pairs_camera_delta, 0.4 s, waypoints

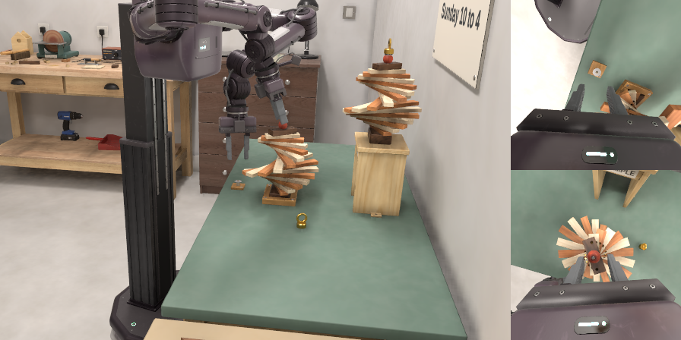R 73 -152 1501, 29 87 40, 23 34 -91, 43. L -55 -45 1626, 1 98 18, 98 -4 18, 41. Base. Camera 627, 2 -94 -34

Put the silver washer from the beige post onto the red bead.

R: position x=-30 y=+29 z=-53 rotation rx=-2.3 ry=-16.0 rz=+1.7 grip=+3 | L: position x=-1 y=+24 z=+9 | base forward=-1 left=+0 turn_left=+0.0
